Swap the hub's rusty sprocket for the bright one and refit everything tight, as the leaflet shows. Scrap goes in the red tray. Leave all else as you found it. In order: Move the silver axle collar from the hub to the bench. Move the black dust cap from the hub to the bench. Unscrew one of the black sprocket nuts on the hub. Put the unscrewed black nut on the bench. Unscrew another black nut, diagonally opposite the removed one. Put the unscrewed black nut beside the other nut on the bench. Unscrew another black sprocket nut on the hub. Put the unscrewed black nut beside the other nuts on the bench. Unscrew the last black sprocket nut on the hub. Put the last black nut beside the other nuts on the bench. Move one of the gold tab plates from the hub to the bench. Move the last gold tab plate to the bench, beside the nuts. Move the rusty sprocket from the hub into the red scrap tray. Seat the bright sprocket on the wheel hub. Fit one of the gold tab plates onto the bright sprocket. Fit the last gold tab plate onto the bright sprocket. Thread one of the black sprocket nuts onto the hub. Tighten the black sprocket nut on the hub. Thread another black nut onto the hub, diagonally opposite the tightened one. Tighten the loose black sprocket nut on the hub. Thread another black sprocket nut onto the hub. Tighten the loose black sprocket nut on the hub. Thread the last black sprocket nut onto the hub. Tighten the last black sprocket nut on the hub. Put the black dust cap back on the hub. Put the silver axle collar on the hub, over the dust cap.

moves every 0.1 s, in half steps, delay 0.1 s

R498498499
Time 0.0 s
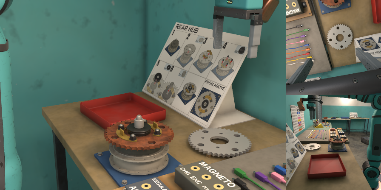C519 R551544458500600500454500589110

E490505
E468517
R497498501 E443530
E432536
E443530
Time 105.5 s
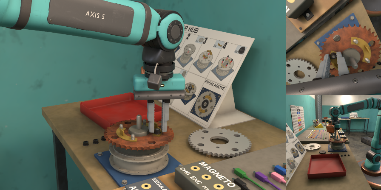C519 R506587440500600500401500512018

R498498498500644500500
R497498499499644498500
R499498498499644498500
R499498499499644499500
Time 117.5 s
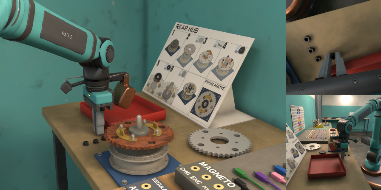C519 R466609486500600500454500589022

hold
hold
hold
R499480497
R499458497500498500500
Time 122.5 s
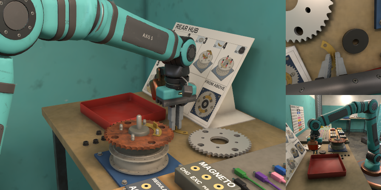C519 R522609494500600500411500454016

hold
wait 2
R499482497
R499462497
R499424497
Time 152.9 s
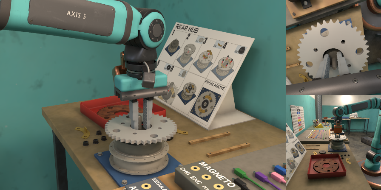C519 R496586441500600500408500460020

R496458498501502498500
R488438501504506491500
R475436502506514481500
R456452507511524463500
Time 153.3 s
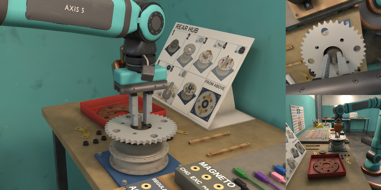C519 R496580441502600501408503462020

R440474510516534450500
R431492509517540442500
R431498508514540440500
R433500507510538439500
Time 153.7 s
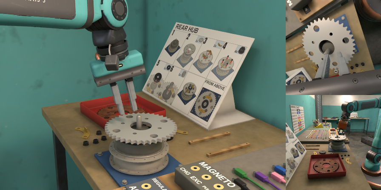C519 R486576443530595505407530481020

R436502505507536438500
R441504503504532436500
R446508502501528432500
R454512503500522426500
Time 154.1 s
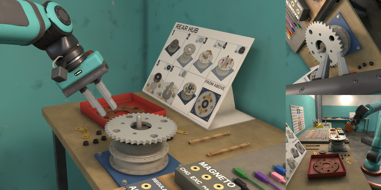C519 R476576443562579498421562500020

R462518503497516422500
R470522501496510420500
R478526502494506420500
R492528499493502420500
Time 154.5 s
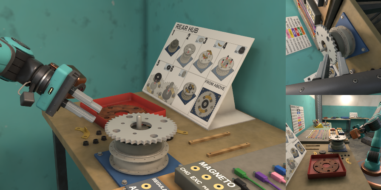C519 R470580444589545490456589505020

R510530497492500422500
R530524494492500436500
R545514492495500460500
R551504491
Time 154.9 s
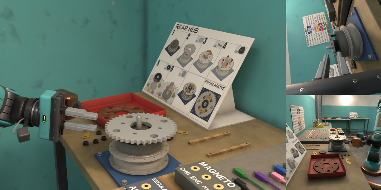C519 R472584444599505489495600501020

R551500491
R548500492499500498497
R543498493
R534498494
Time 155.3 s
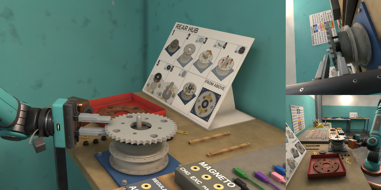C519 R480585443599500489500600500017

hold
R508498497500500500483
hold
hold
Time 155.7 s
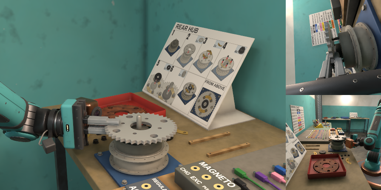C519 R484585442599500489500600500007

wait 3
R499494497
R498488500
R497486503
R496484507
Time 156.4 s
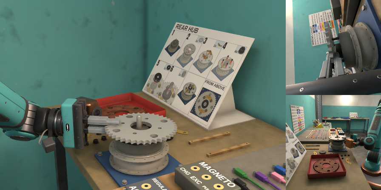C519 R484584443599502489498600500007

R493486512
R492488512
R494488510
R496490504500500492500
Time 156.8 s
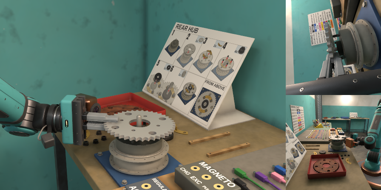C519 R483583445599502489498600500007

hold
hold
R500494498499500494500
hold
R500496498
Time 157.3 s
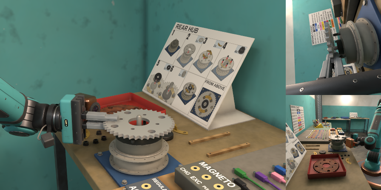C519 R483583445599501489499600500007

R500500498
R501504496499500494500
R501506496
R499506497
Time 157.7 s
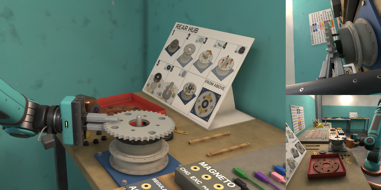C519 R483585445599500489500600500007

R499508498
hold
R499500496
R498496496
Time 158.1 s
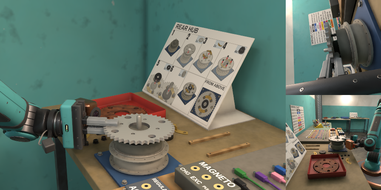C519 R483586445599500489500600500007

hold
hold
R499494498501500502500
R499494498501500508500
R499494497502500513500
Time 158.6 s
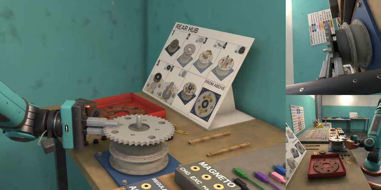C519 R483587445599503489497600500007

R498494498501500512500
R498490498
R498488498500500506510
R498488498500500502509
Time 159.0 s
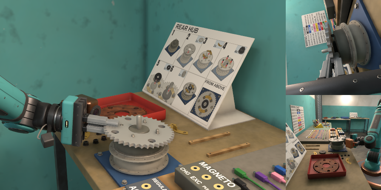C519 R483586445599511489489599501015

hold
R498494498
hold
R492496499500500496500
R484496499500500494500
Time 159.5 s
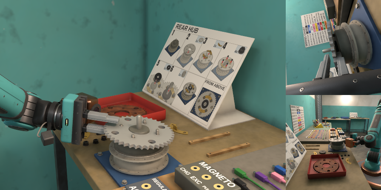C519 R483586445599511489489599501018

R482500499499500492500
R484504499499500492500
R490510499499500490500
R496514500499500490500
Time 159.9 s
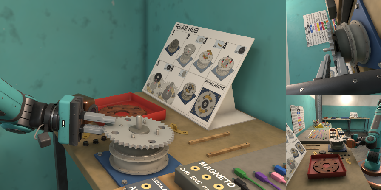C519 R481586445599508489493600501017

R496514498499500488500
R498514498499500488500
hold
hold
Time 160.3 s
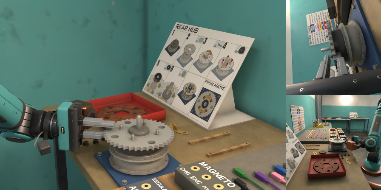C519 R480589445599501489499600500016

hold
hold
R484498500
R464498504499500502500
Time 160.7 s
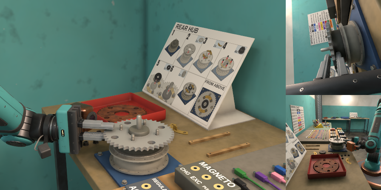C519 R480589445599500489500600500016

R441492505501500514500
R432482507503500530500
R443472503506500552500
R462464502508500566500
